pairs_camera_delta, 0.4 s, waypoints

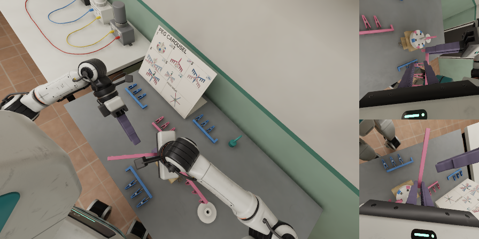R -86 125 626, -36 18 92, -8 -98 16, 11. L -163 69 624, 36 83 42, 51 20 -84, 33. Base. Camera 832, 14 -48 -86

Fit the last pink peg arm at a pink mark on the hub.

R: position x=+35 y=+30 z=+36 rotation rx=-12.5 ry=+7.5 rz=-6.8 grip=-11 | L: position x=+9 y=+16 z=+61 rotation rx=+17.6 ry=-5.3 rz=-1.0 | base forward=+0 left=+0 turn_left=+0.0
